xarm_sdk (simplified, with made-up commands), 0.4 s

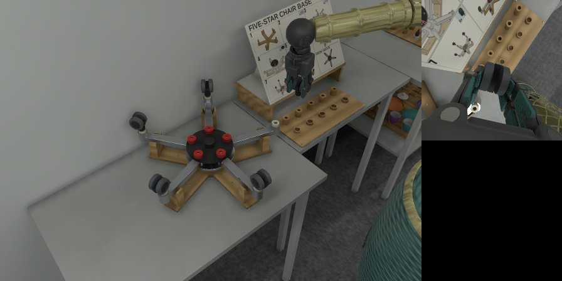R 592 -407 193, -1 -19 -98, -100 3 0, 41. Camera 192 629 1033, 43 -56 -71, -82 -57 -4
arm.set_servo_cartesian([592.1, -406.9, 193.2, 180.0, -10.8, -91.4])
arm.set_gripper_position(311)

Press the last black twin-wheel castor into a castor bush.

arm.set_servo_cartesian([609.2, -327.7, 191.2, 180.2, -9.9, -115.1])
arm.set_gripper_position(236)
